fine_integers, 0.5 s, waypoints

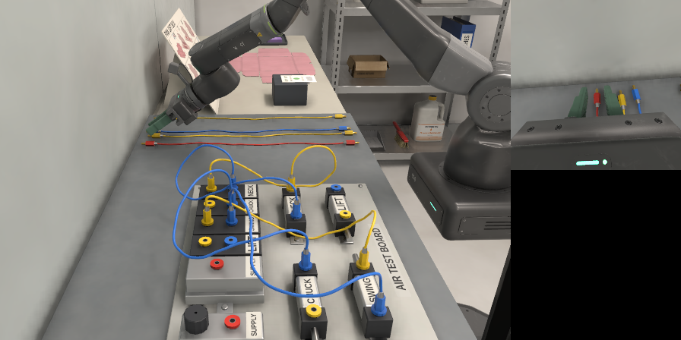R 809 -240 53, 81 0 -59, 1 -100 1, 27. Base. Camera 571 898 524, -2 -88 -47, -100 2 0
80867,-24043,5283,27943,161,14260,2746,0,0,0

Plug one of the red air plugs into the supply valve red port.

81203,-24087,1584,27758,-269,14477,2746,-15,-14,0
